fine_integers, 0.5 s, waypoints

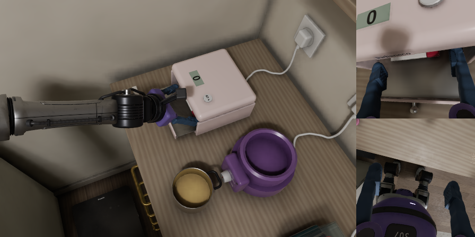R 444 19 204, 0 0 -100, 0 -100 0, 100. L 566 643 45, 74 21 -64, 16 -98 -14, 100. Camera 393 274 698, 19 45 -87, 93 -38 1
44431,1939,20361,-31408,-6,11,10000,56645,64260,4523,-26813,-1307,-12168,9951

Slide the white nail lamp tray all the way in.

44436,1940,20286,-31409,-3,14,10000,54669,64247,4191,-26789,-1261,-12114,10000
